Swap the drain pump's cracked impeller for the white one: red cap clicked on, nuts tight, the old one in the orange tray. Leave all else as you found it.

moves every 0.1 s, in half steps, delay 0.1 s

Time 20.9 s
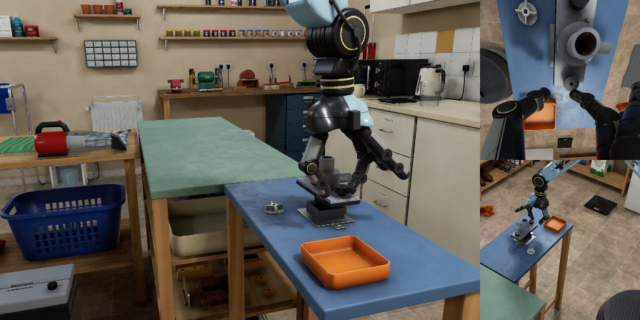C515 R544565428507600502596493528036t500470676i530625657m500529678r470623658e463420387

R489502548
R538500544m500491498
R566502518m500495499
R541504475m500499500
R505498446
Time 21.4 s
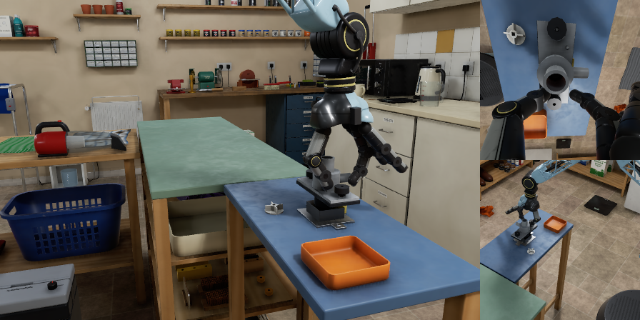C515 R549566440506600501596494528035t500470676i530625657m500528678r470623658e465427393

R500498433m500501500
R497502465501510502500t500504499
R484504512499528506500
R480502530499532506500t500501500
R489502518498518504500
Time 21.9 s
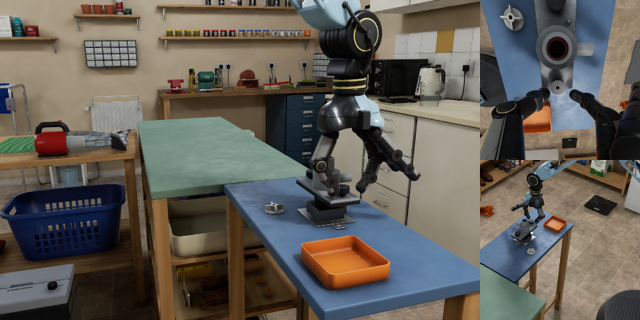C515 R548566432504600501598496518036t500469676i530625657m500528678r470623658e466424390

hold
hold
hold
R500500500
Rt500502500m500498500
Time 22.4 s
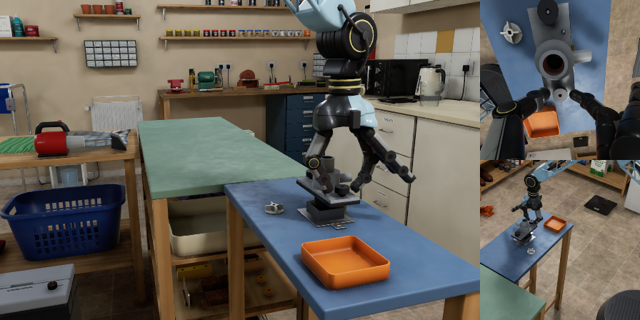C515 R547566434503600500599497510036t500469676i530625657m500528678r470623658e465425392

Rt500505500m500495500
hold
Rt500505500m500495500
R500500500500498500500t500505500m500495500
Rt500502499m500496499r500501499
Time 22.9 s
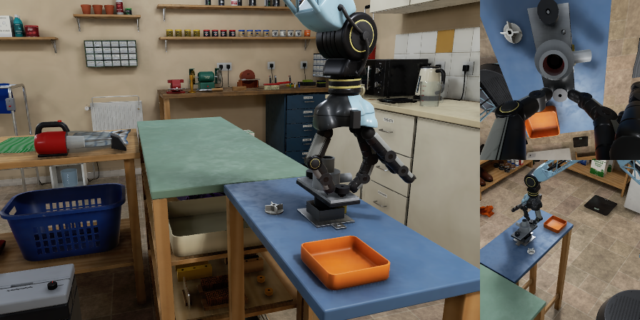C515 R547566434503600500599497511026t500474676i530625657m500524678r470623658e465426392

Rt500507498i500495504m500488496r500498501
Rt500512495i500493506m500480492r500494505
R500500500500496500500t500514495i500493506m500479492r500492507
R500500500500470500500t500515495i500492506m500479492r500493505
R500500497500442500500i500492506r500494504
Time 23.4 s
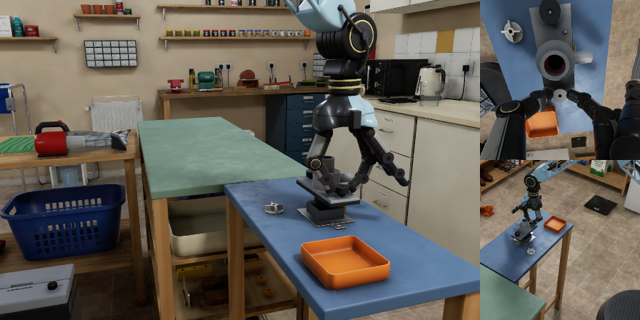C515 R547567434503600500598497520023t500476675i530617663m500522677r470614666e466425391

R500500497502432499500i500492506r500495503
R500498500502438499500i500492505r500493504
R500496500500462500500i500492505r500493504
R501494502i500492505r500492504
R501494502i500492505r500493504
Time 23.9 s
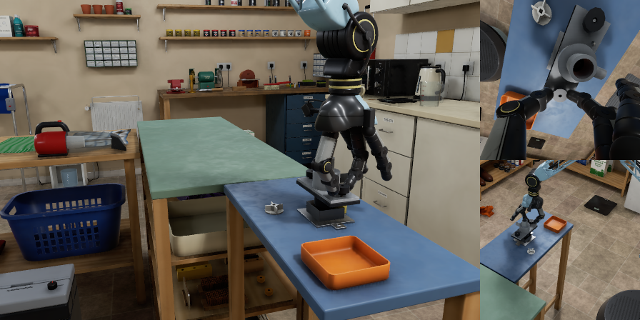C515 R547566434502600502581497559023t500476675i530606671m500522678r470605672e469424385

R500494500r500494503
R502494499i500497501r500494503
hold
Ri500499500r500497501
R500500500i500497501
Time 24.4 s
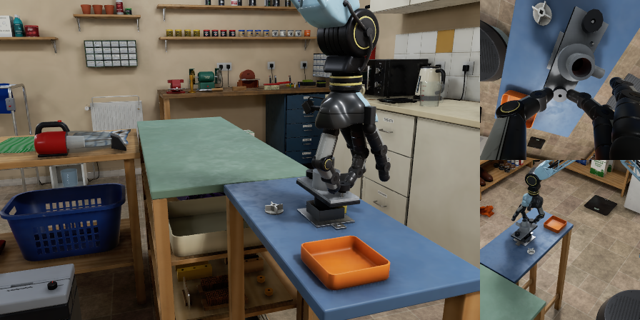C515 R547565434502600502581497559023t500476675i530599674m500522678r470596676e469423385

R500498500i500496502r500499500
R500488500
R503480498
R517480493500506500500
R534492482500516500500
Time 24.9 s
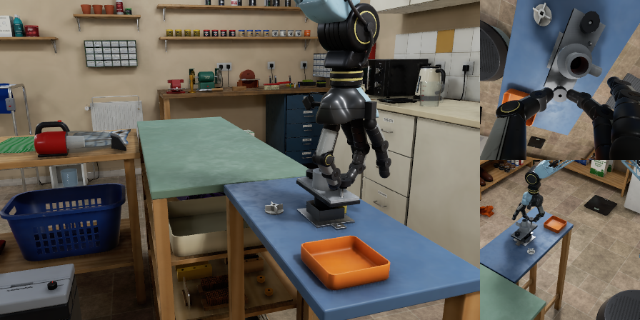C515 R548562434502600502581497558023t500476675i530595676m500522678r470594676e469422384

R559514472500528500500
R574534465500534500500
R569556466500532500500
R560568470500528500500
R542568479502520499500
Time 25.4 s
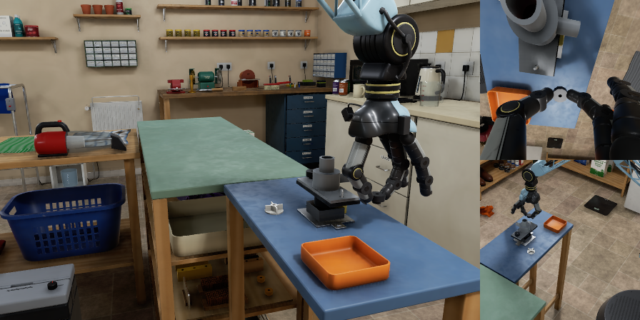C515 R563570426502600501593498536023t500476675i530595676m500522678r470595676e477431385

R523564488500512497500
R510550493
R503536498
R502524499
R500514500
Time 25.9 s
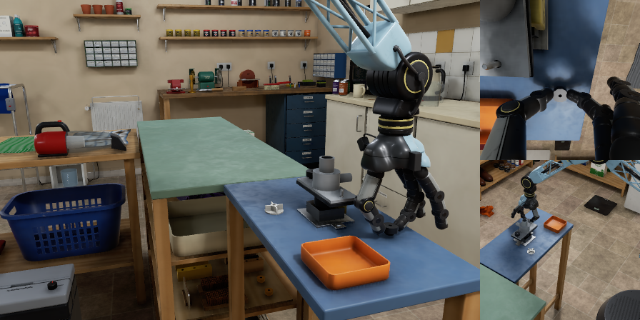C515 R568584423503600500596497528023t500476675i530595676m500522678r470595676e484442387

R498506501
hold
hold
Rt500507498m500489497
R500502500500502500500t500499500m500499500
Rm500501500
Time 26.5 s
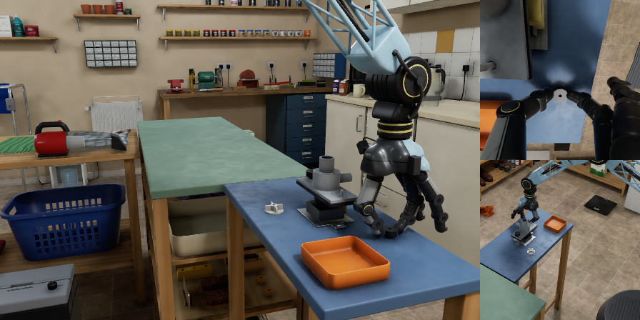C515 R568585423503600501596497528023t500476675i530595676m500522678r470595676e484443387

Rt500499500
hold
R500500500t500499500m500501500
Rt500495500i500502499m500505500r500502499
R500496500t500490500i500515492m500510500r500515492
R499484498500498500500t500487500i500520488m500512500r500520489e493492500
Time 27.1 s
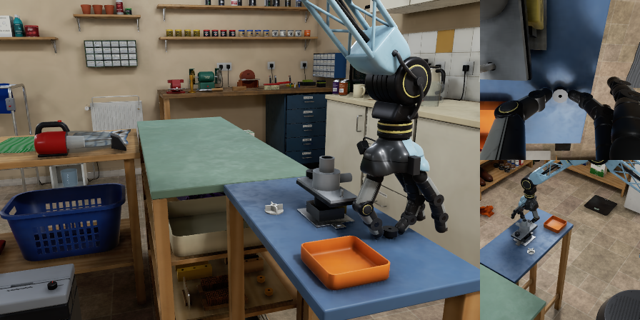C515 R568585424503600501596497527031t500472676i530596676m500527678r470596676e484443387

R499466498t500491500i500520487m500508500r500520488e487482500
R498440501500500500500i500515489r500516489
R498420507i500511492r500511492
R489404516501504502500i500507494r500507494
R480392527500506503500
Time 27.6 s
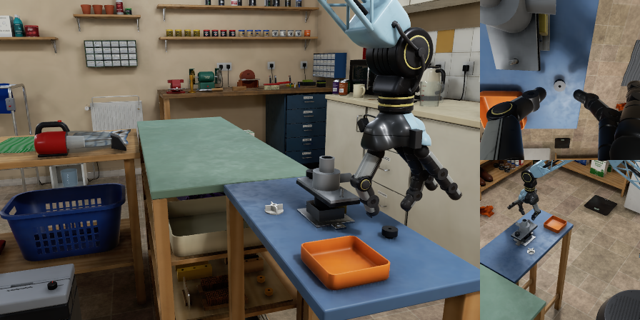C515 R567568425503600501596497527051t500461676i530623659m500536678r470622659e478434386

R468394541498510501500i500502498r500503497
R457406557498512501500
R444432576500516503500r500504496
R437456589500520503500
R430486594500522503500r500504496
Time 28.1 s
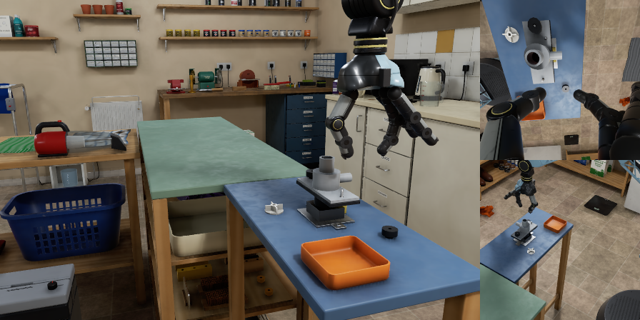C515 R557548439502600501599498516052t500461676i530625657m500536678r470622660e467424388

R430510594500520503500r500503497
R437534586500518503500
R446546575500516503500
R459550555501512502500
R473546537500508500500r500503497
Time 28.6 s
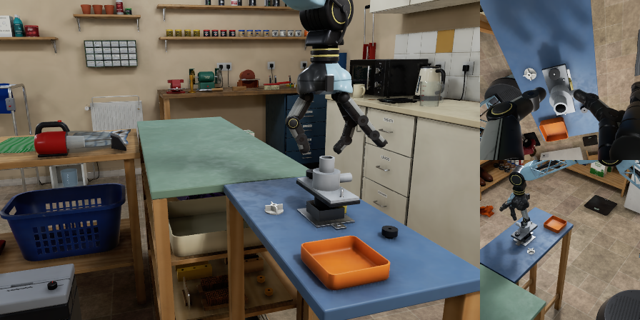C515 R540555463500600500600500497052t500461676i530625657m500536678r470621660e458430403

R486538518500504500500
R493526508
R498512501r500503497
hold
Rr500503497
